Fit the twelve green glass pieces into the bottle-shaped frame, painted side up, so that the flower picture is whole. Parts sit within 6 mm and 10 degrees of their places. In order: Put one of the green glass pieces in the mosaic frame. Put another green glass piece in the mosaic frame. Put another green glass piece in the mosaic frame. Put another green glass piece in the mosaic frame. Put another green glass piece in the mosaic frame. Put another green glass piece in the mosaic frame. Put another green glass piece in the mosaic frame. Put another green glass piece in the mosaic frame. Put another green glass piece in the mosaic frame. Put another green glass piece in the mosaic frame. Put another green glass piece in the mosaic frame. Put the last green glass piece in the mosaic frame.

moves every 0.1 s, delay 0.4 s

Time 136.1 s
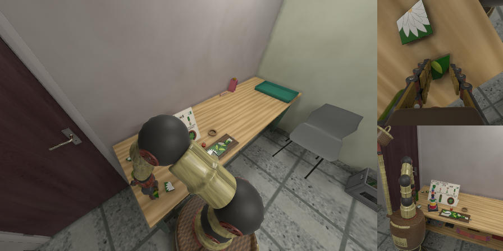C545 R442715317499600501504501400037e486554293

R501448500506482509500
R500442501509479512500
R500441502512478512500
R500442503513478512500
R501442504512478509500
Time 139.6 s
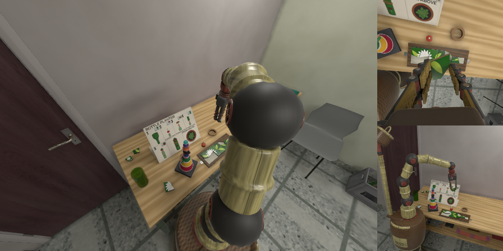C545 R551631405503598518558483580037e530537297

R515556509499476495500
R508559505500476495500
R505560502499476495500
R502561499498476496500
R501560498495477497500
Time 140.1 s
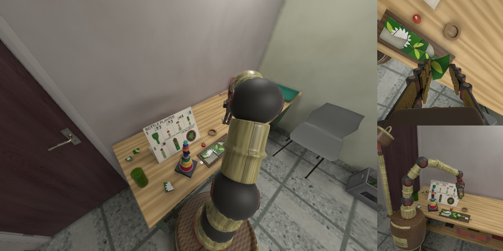C545 R566655417505598518514482597037e537545315

R501554497487481498500
R500546496479485499500
R499537497480489499500
R499532497486492499500
R500522497493496499500
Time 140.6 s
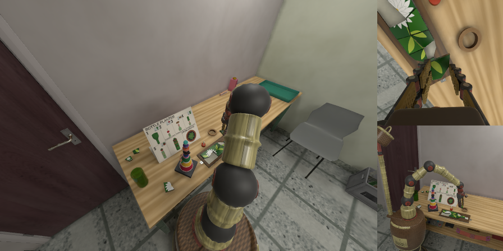C545 R569684419505599515473487595037e541555327

R500514496
R500506497
R500502498500500500500
hold
hold
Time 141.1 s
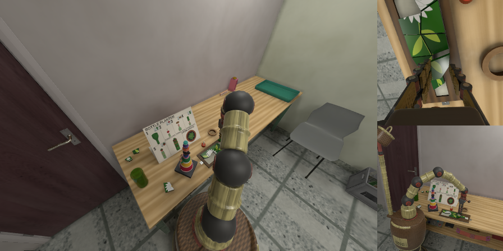C545 R569705418506599486455515588037e544572347

hold
hold
R499497498
R499497498
R499497498
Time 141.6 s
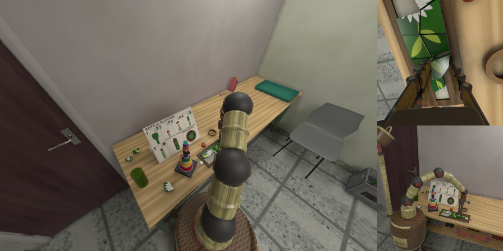C545 R569707418506599486455515588037e544573348

hold
hold
R499500499500499500500
R498501498
R498502498
R499502498
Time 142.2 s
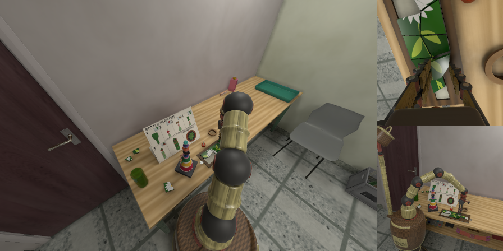C545 R568706418506599486455515588037e544572348

R500503498
R501503498
R501502499
R500502499
R499502499
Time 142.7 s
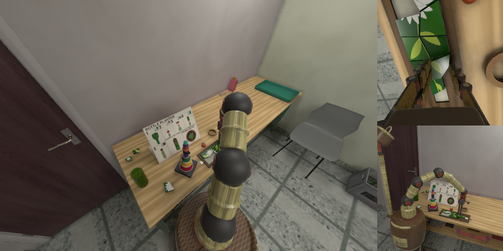C545 R568708417506599486454515588037e544574348

R499501499
R500500499
hold
hold
hold
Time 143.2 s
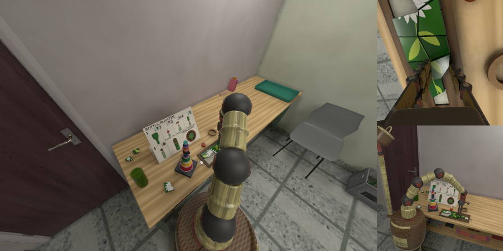C545 R568711417506599486454515588037e544575349

R500498498500500500510
R500498498500500500508
hold
hold
hold
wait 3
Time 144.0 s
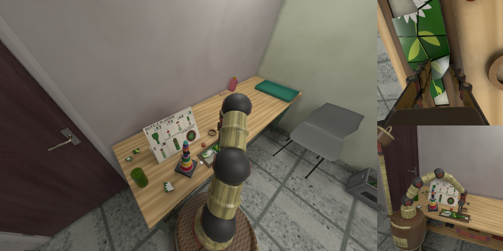C545 R568711417506599486454515588038e544575349

R500488499501500499500
R500478499503501499513
R499466500510505500500
R500460500518509500500
R500453501525512500500
R499450500529514500500
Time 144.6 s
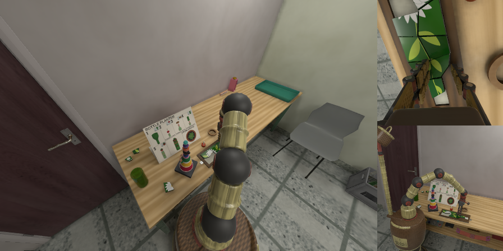C545 R568708417507599487454515588045e543572346

R498446501528516500500
R496443501524517501500
R490442500518517503500
R482443499512516506500
R471447497507515509500
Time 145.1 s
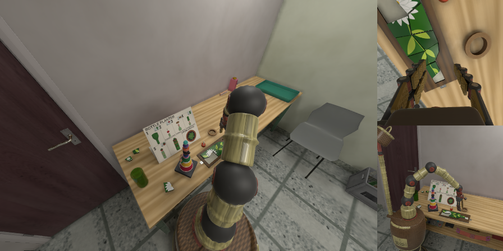C545 R567685418509596527473476593058e538551319

R462452496505514511500
R454461494503513512500
R448468493502512513500
R443476492501511513500
R441481492501511514500
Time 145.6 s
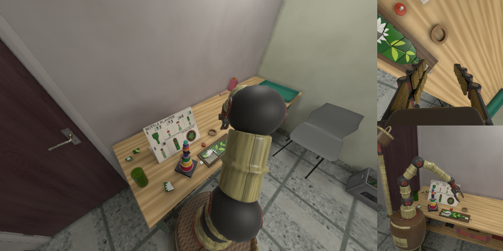C545 R557655418512587549506451587058e529540296

R440485492500511514500
R439487491499511515500
R438490491498511515500
R438492491498511515500
R438493491498511515500
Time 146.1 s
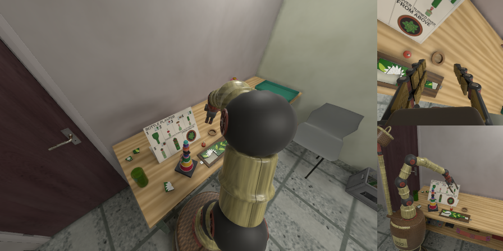C545 R528641415503586551538452579058e524537285

R438494491497512515500
R439495491496512515500
R438497492495512515500
R438498492495512515500
R439499491494513515500
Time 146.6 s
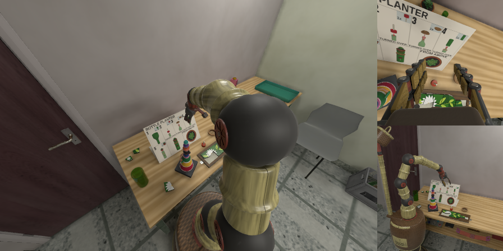C545 R495636411491586550566467568058e521536283

R439499491494513515500
R439499491493513514500
R439500492493513514500
R439500492492514514500
R439501491492514513500
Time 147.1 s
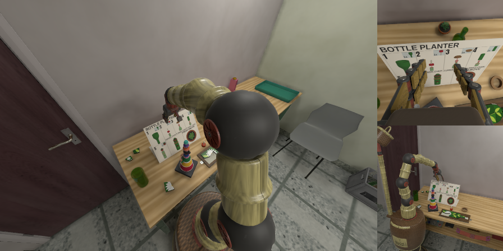C545 R462635407479586546586493550058e516537288

R439500491492514513500
R439501492492514513500
R439501492491514512500
R439503492491513512500
R441506492491514511500
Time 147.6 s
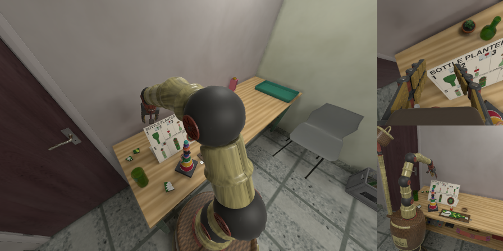C545 R428635403470586542595521524058e506540296

R452520493489515509500
R465535494487516506500
R481548496483517498500
R492552498479518491500
R498553498478518487500
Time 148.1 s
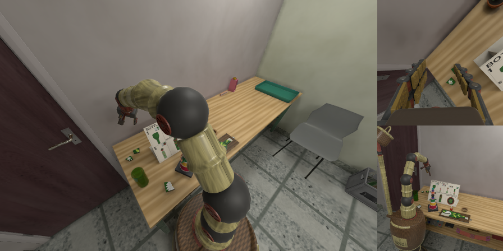C545 R396637399463585537590542493059e491546305

R501551498479517485500
R503552497483518486500
R503554498488519489500
R503555498494518494500
R503553499499517499500
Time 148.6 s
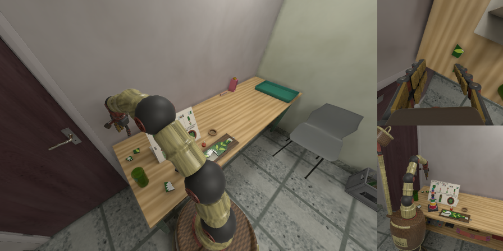C545 R388664397484598514584521450058e470564322

R503545499501514501500
R502536499501510501500
R501527500500506501500
R501520500
R502510500
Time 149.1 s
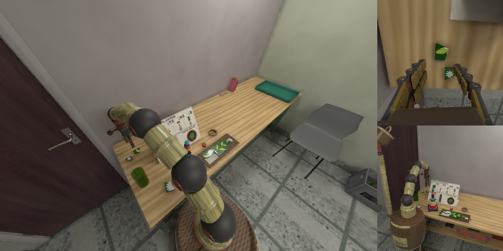C545 R389692396500600500566500425058e461580331

R502501499501500500500
R501496500
hold
hold
hold
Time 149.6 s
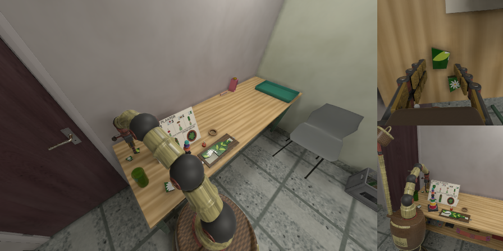C545 R389707396499600500558501418058e458586333

R502499500
R503499501
hold
hold
hold
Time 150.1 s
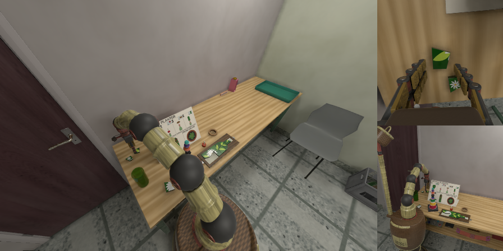C545 R389706396499600501558501418059e458586333

R501502500500500500493
R501507500
R501511499500501500500
R502512499
R502510499
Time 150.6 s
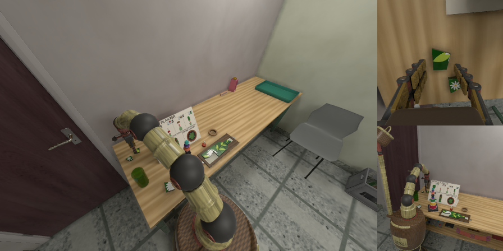C545 R389707397499600501558501418058e458587334

R502506500
R501502500
R501500499500500500483
R502499499
hold
